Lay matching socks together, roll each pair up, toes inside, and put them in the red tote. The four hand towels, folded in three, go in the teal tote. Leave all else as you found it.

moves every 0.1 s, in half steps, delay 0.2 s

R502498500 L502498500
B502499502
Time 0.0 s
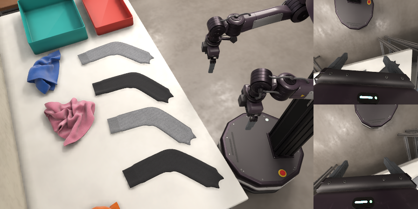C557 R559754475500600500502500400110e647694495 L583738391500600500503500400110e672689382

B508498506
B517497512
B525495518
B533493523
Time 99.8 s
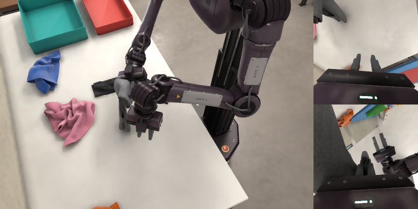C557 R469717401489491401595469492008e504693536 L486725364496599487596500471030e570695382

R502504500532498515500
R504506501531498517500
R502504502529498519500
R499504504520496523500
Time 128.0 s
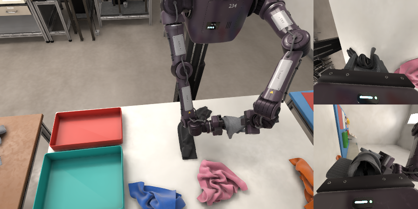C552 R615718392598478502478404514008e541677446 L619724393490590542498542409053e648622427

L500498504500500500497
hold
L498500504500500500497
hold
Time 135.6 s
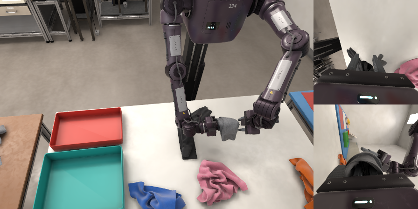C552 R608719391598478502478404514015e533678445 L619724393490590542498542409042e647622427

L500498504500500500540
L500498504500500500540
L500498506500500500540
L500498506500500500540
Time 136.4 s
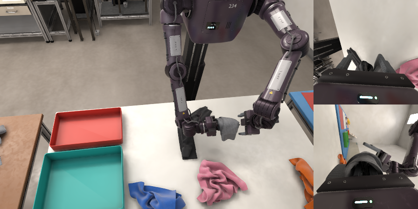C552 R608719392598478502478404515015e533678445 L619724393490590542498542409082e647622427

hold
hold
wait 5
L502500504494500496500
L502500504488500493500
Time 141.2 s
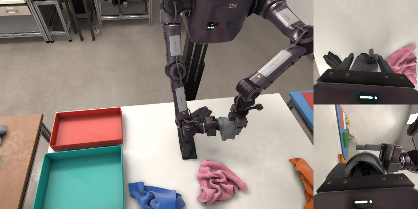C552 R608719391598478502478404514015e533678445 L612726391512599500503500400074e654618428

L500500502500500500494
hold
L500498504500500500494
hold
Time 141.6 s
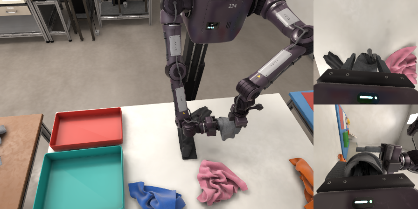C552 R608719392598478502478404515015e533678445 L612726391512599500503500400062e654618428

L500498502500500500494
hold
L500498502500500500494
L500498502
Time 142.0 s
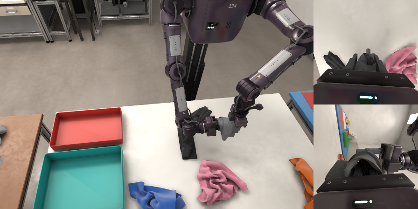C552 R608719392598478502478404515015e533678445 L612726391512599500503500400050e654618428

L500498502500500500494
hold
L500498504500500500494
hold
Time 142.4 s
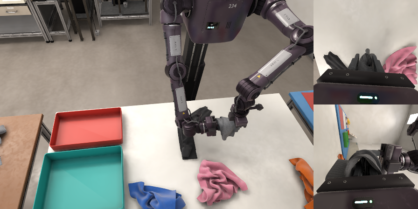C552 R608719392598478502478404515015e533678445 L612726391512599501503500400039e654618428

L500500502500500500494
hold
L498498504500500500494
hold
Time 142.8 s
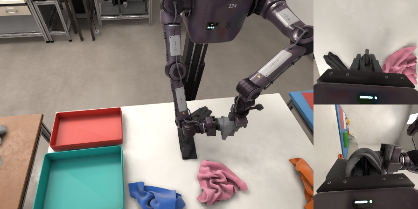C552 R607719392598478502478403514015e533678445 L612726391513599501503500400032e654618428

L498498504500500500494
hold
L496500504500500500494
hold
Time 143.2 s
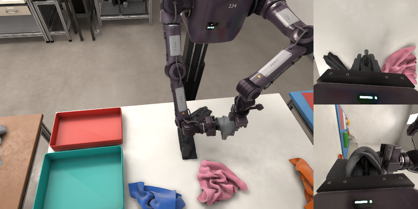C552 R607719392598478503478403514015e533678445 L612726391513599500503500400027e654618428

L496498506500500502494
L496498506
L494500506502500500494
hold
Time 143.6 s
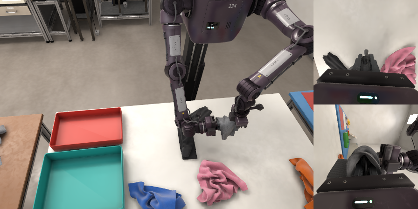C552 R607719392598478503478403514015e533678445 L613726391513599500503499400022e654618428

hold
hold
L494498508500500502494
hold
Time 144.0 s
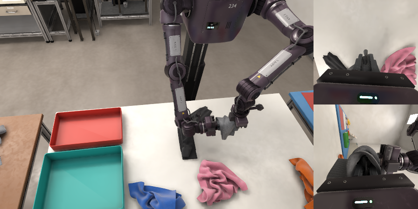C552 R607719392598478503478403514015e532678445 L612726390513599500503500400020e654618428

hold
hold
R502494500 L494500506502502500494
R500494500
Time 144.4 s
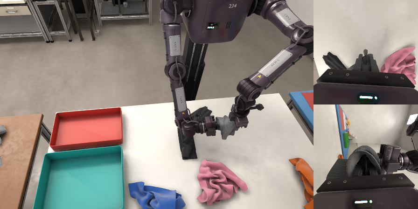C552 R607719392598478503478403514015e532678445 L613726390513599500504499400019e654618428

R498496502 L494500508500500500504
R496496502
R494496502 L496500508502500502504
R490498501
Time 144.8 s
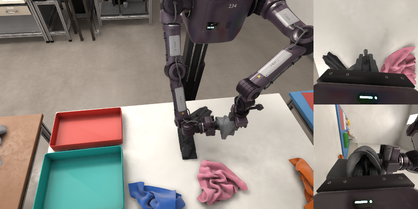C552 R606720392598478503478403514015e532678445 L612726390513599499503499400017e654618428

R488498499 L498498506502500500504
R484498499 L500498506
R482500499
R482500499 L502498506500502500504
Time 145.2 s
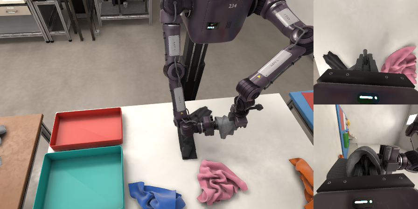C552 R605720393597478503478404514015e531678445 L612726391512599500504500400016e654618428

R480500501e494502500
R480500501e498502502
R484500501e500500502
R488498503e500500502
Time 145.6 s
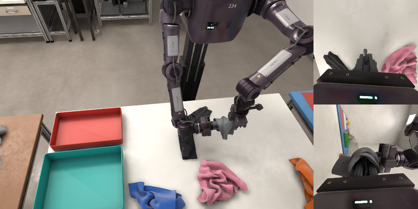C552 R601721392598478503478404514015e529679445 L612726391512599500503500400015e654618428

R494498504 L500500504500500500504
hold
hold
hold
hold
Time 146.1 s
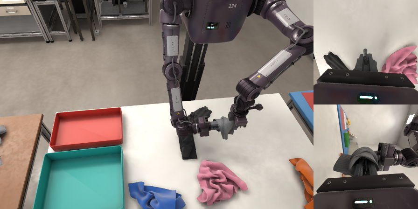C552 R599721392598478502478404514015e529679446 L612726391512599500503500400014e654618428

hold
R502496504
L502498502
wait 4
R498498502
R496498502 L502498502
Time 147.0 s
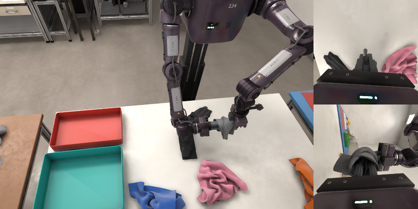C552 R599721392598478502478404514015e529679446 L612726391512599500503500400014e654618428

R492498504 L506498504
R490498505 L510496503
R490498503e504500502 L512496503
R490498503e506500502 L514494503
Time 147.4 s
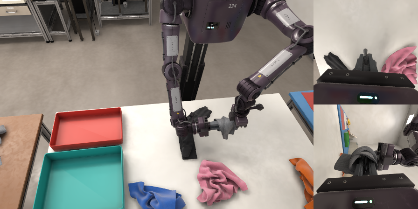C552 R598721392598478502478404515015e528679446 L613726391512599500503500400014e655618428

R488500505e502500502 L518494503
R486500505 L520494503
R488500503e500500500 L520494503
R486500503e504502500 L522494503
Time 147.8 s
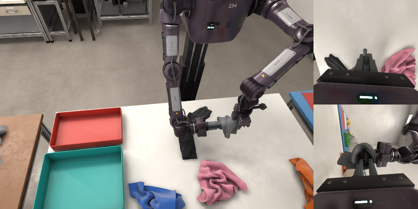C552 R595722392598478502478404514015e529679446 L616725391512599500503500400014e657617428

R486500505e504500500 L528492503e512488503
R486500505e504500500 L532490502
R488498505e506500500 L526492503
R490498505e506500498 L520494503
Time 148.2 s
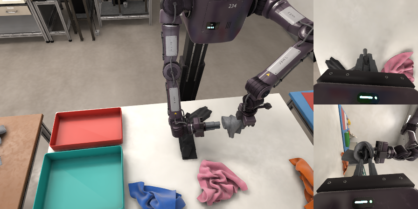C552 R592723392598478502478404514015e529679447 L622724391512599500503500400014e661615430

R494498502 L510496503
hold
hold
L500498502
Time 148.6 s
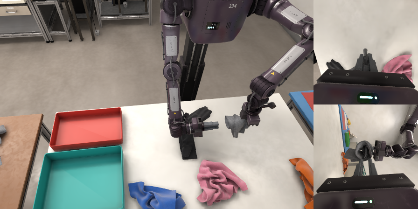C552 R591723392598478502478404514015e530680447 L625723392512599500503500400014e664613431

hold
hold
hold
hold
hold
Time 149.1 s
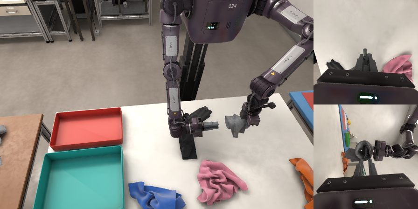C552 R591723392598478502478404515015e529680447 L625723392512599500503500400014e664613431

hold
R498496504502500500500
R496496504514498499500e490498499 L496500504498498500500
R492494504528496501500e478500499 L492500504496498500500
R488494505544492502500e476500499 L488500507494500502500
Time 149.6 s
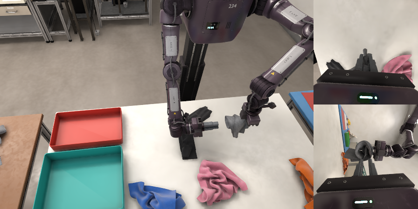C552 R590723392598478502478403513015e529680447 L625723391512599500503500400014e664613431

R484492505556490499500 L486500507492500502500
R484490505562490499500 L486500507490498503500
R484492505562492501500 L486502509490498503500
R486490505560492499500e457492490 L486502509492500502500
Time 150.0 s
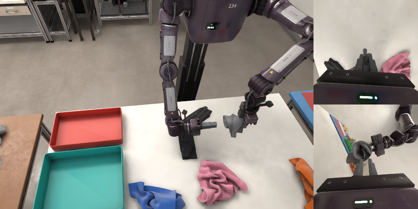C552 R588722392598478500479405476015e524680447 L623724392511599495503495400014e665613431

R488490505560490499500e431480482 L486500509492500504500
R482494507562490499500e425472476 L486500507490498503500
R482494507562492499500e423466478 L486500507490498503500
R482494507562492499500e423466486 L486502507492500502500
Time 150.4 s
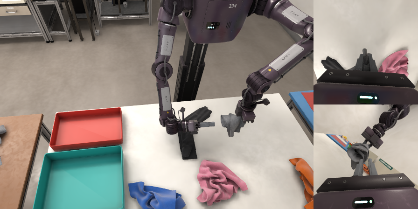C552 R585721392598479497483427434015e516678445 L620724394509599489504489401014e667614432

R484490507562492497500e432472498 L486500509492500502500
R486490507564492497500e448480505 L486500509490498503500
R488490505564492497500e462484506 L486500509490498505500
R488492505562492495500 L486502507490500505500
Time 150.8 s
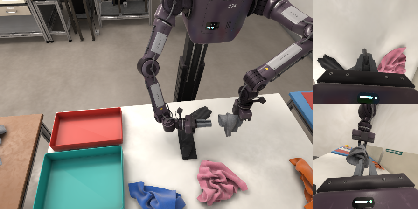C552 R581720393598480493487467407015e499671442 L616725395508598483505482402014e667615432

R486494505562492495500 L488502509490500503500
R484494505562492495500 L488502509490498503500
R484494505564494495500 L486502509492498502500
R484494507564494493500 L486500507492500502500
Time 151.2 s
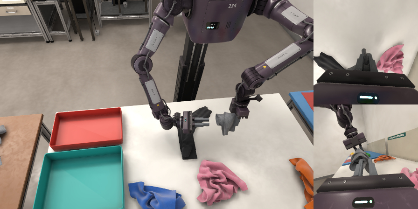C552 R578719393598481490493515401015e491667443 L613725396506597476506476403014e668615432

R484492507562492493500 L486500507490500503500
R484490509562492491500 L488500509490500503500
R480488509562494491500 L490500507492498502500
R481488511562494491500 L490500507492498502500
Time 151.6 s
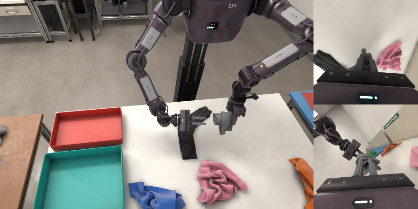C552 R574718394598482487500560420015e484665446 L610726397504595470507470405014e667617432

R481488511562494489500 L488500507492500502500
R481490511561494487500 L488500507494500502500
R481490511561494487500 L488500507494498502500
R480488509562494489500 L488500507494498502500
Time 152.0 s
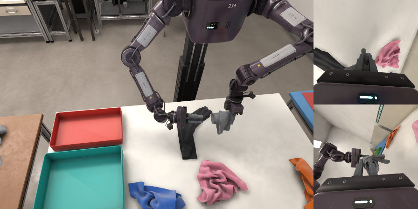C552 R569715396597482482509590457015e478662451 L607726398503594465508465407014e667618432

R480488509561494487500 L488500507494500502500
R481490511561494485500 L488500505494500502500
R483490511561492485500 L488500507494498502500
R483488511561492485500 L488500507494498500500
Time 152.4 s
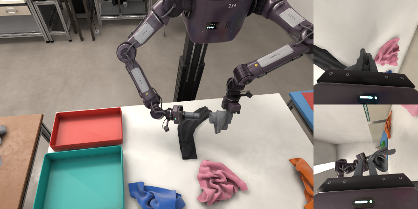C552 R564713398596482478519598504015e472661457 L604727399502592462509462408014e665619431

R481488511561494485500e485492517 L488500507494500500500
R481490511561494483500 L488500507494498502500
R480490509561494483500 L488500507e486500495
R482488509561494483500 L488498505494500502500
